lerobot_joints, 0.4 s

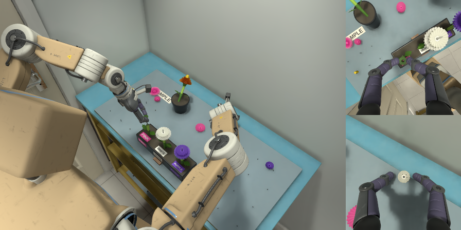R joints 96 12 -128 51 -28 3 -142, 687 -197 38, 62 17 -77, 26 -97 0, 42, tips 0 -30 146, 0 29 146. L joints 127 8 -108 100 -57 16 -127, 421 26 180, 24 -24 -94, -70 -71 0, 13, tips 0 14 146, 0 -16 146. Torso joints 446. Base. Camera -19 -393 917, 52 35 -78, 52 -86 -4
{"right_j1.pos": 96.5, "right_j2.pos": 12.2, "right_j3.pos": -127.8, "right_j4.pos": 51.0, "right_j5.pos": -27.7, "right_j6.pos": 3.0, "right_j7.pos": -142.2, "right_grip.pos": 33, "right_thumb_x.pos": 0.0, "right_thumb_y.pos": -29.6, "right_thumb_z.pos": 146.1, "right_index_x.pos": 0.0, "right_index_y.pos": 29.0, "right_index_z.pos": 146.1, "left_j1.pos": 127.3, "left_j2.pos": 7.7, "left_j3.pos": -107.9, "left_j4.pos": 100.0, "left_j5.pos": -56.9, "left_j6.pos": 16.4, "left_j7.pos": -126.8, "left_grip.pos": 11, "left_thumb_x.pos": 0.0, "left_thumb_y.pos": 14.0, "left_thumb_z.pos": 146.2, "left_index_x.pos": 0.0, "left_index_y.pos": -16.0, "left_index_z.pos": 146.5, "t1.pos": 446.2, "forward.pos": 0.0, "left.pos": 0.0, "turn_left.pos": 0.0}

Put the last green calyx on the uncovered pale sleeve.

{"right_j1.pos": 95.2, "right_j2.pos": 11.8, "right_j3.pos": -128.1, "right_j4.pos": 50.0, "right_j5.pos": -26.8, "right_j6.pos": 2.9, "right_j7.pos": -142.5, "right_grip.pos": 32, "right_thumb_x.pos": 0.0, "right_thumb_y.pos": -28.9, "right_thumb_z.pos": 145.5, "right_index_x.pos": 0.0, "right_index_y.pos": 28.6, "right_index_z.pos": 146.6, "left_j1.pos": 124.1, "left_j2.pos": 7.4, "left_j3.pos": -109.4, "left_j4.pos": 101.1, "left_j5.pos": -55.5, "left_j6.pos": 12.5, "left_j7.pos": -126.5, "left_grip.pos": 0, "left_thumb_x.pos": 0.0, "left_thumb_y.pos": 10.8, "left_thumb_z.pos": 145.2, "left_index_x.pos": 0.0, "left_index_y.pos": -11.1, "left_index_z.pos": 144.8, "t1.pos": 446.2, "forward.pos": 0.0, "left.pos": 0.1, "turn_left.pos": 0.0}
